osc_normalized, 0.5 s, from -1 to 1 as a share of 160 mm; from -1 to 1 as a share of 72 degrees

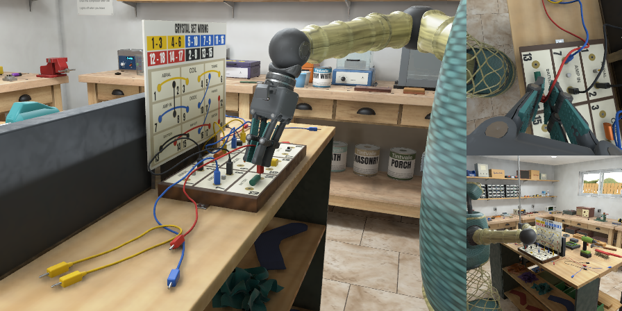R 547 -73 961, 7 34 -94, 99 -16 2, 11. Base. Camera 52 684 1219, 57 -77 -27, -80 -60 2

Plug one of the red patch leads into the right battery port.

[0.002, 0.002, -0.059, 0.000, 0.000, 0.000, 0.96, 0.000, 0.000, 0.000]
